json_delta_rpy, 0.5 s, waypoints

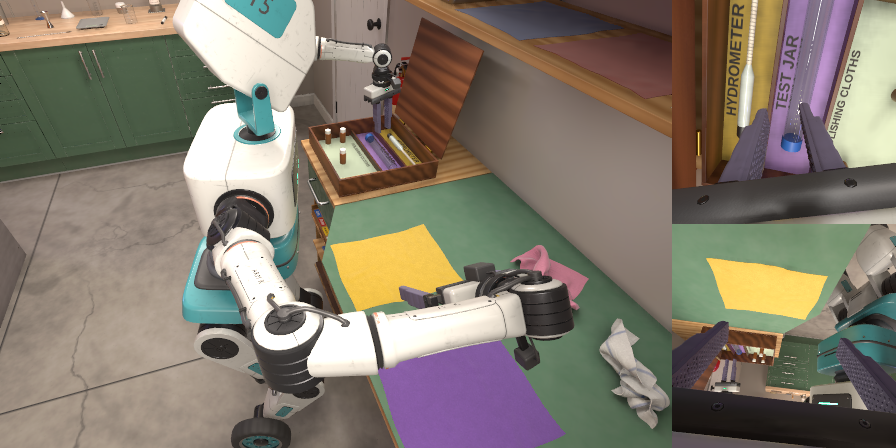R 416 -316 245, -19 72 -67, -97 -26 0, 128. L 429 553 106, 8 3 -100, -83 -56 -8, 36. Base. Camera 215 -790 812, 2 75 -66, 100 -4 -1

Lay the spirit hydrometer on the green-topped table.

{"right": {"position": {"x": -0.1, "y": 0.1, "z": 0.1}}, "left": {"position": {"x": 49.5, "y": 45.2, "z": -34.8}, "rotation": {"roll": 1.6, "pitch": -0.5, "yaw": -17.3}}, "base": {"forward": -0.1, "left": 0.0, "turn_left": 0.0}}
